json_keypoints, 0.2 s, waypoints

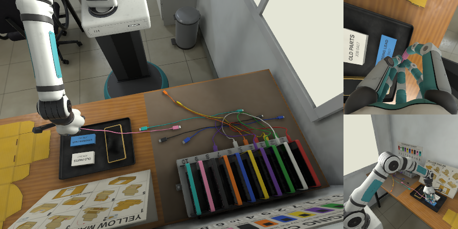R 621 -189 894, -11 -26 -96, -79 61 -7, 2, tips 0 -7 148, 34 -12 146, 8 8 146, -3 8 151, -8 -1 151. Base. Camera 937 183 1599, -38 6 -92, 20 98 -2
{"arm": {"points": [634.8, -157.4, 1009.0, 629.9, -195.5, 894.8, 612.4, -182.0, 893.2], "thumb": [0.0, -7.4, 148.4], "index": [34.0, -11.9, 145.7], "middle": [8.0, 8.1, 146.4], "ring": [-2.8, 8.0, 150.9], "little": [-8.0, -1.3, 150.9]}, "base": [0.0, 0.0, 0.000]}

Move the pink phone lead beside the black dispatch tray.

{"arm": {"points": [605.6, -153.8, 999.0, 595.8, -193.7, 885.8, 580.7, -180.7, 884.3], "thumb": [0.0, 3.7, 142.3], "index": [28.8, -9.7, 143.7], "middle": [0.8, 2.1, 141.4], "ring": [5.2, -7.0, 142.9], "little": [9.1, 2.8, 142.8]}, "base": [0.0, -0.2, 0.000]}
